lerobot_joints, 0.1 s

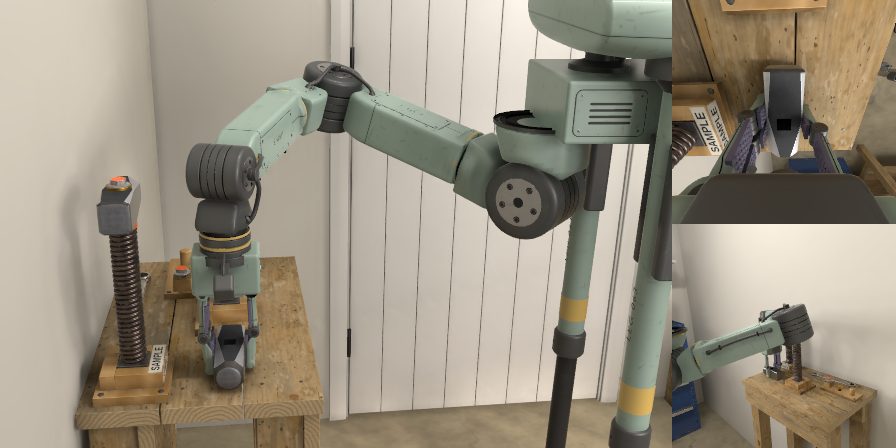R joints 39 106 -90 114 -75 84 -20, 649 142 25, 0 0 -100, -100 -6 0, 37. Torso joints 600. Base. Camera 538 1085 536, -3 -94 -33, -100 3 0
{"j1.pos": 39.4, "j2.pos": 106.4, "j3.pos": -89.6, "j4.pos": 113.7, "j5.pos": -74.7, "j6.pos": 84.0, "j7.pos": -20.0, "grip.pos": 30, "t1.pos": 599.6, "forward.pos": 0.0, "left.pos": 0.0, "turn_left.pos": 0.0}

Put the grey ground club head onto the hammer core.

{"j1.pos": 40.0, "j2.pos": 108.0, "j3.pos": -87.4, "j4.pos": 113.3, "j5.pos": -72.6, "j6.pos": 85.4, "j7.pos": -18.7, "grip.pos": 0, "t1.pos": 599.8, "forward.pos": 0.0, "left.pos": 0.0, "turn_left.pos": 0.0}
